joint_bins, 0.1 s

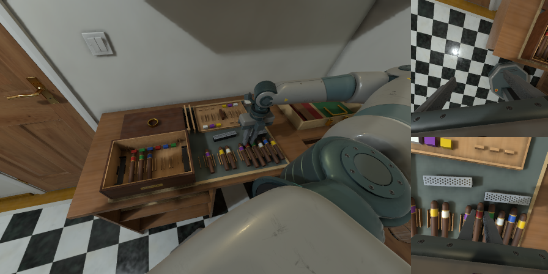R joints 96 93 -114 136 -103 78 -111, 337 -463 880, 0 0 -100, -42 -91 0, 22. L joints -27 128 28 119 118 -71 42, 483 375 1103, 0 0 -100, 0 -100 0, 128. Torso joints 713. Base. Head -37 50. Camera 114 -46 1433, 51 -38 -77, -60 -80 0

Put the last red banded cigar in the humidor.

126 127 127 127 126 125 128 44 128 128 128 128 128 128 128 255 128 128 128 128 128 128
